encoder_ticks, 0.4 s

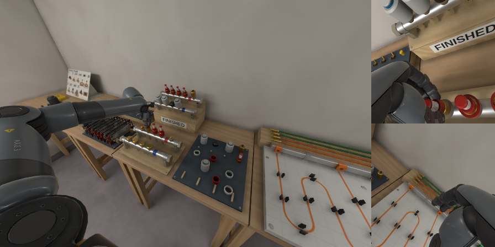R joints 74 138 -42 134 121 -68 27, 401 -364 404, -1 0 -100, 100 0 -1, 96, tips 17 -13 122, 29 106 123, 6 107 125, -18 107 121. L joints 65 89 -74 93 79 -58 47, 611 479 132, -19 -7 -98, -90 -38 20, 17, tips 17 -29 124, 25 -62 125, 6 -61 125, -13 -41 58. Torso joints 667. Base. Head 22 36. Camera 131 34 578, 75 30 -58, 37 -93 0
2894,3622,1567,3571,3427,1275,2352,96,17,-13,122,29,106,123,6,107,125,-18,107,121,2787,3060,1201,3103,2952,1386,2586,17,17,-29,124,25,-62,125,6,-61,125,-13,-41,58,667,0,0,2048,2298,2453

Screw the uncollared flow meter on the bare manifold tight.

2894,3622,1568,3570,3426,1275,2352,96,17,-13,122,29,106,124,6,107,125,-18,107,121,2788,3017,1253,2954,3264,1383,1830,2,19,-48,118,24,-51,122,6,-53,121,-13,-42,57,667,0,0,2048,2298,2453
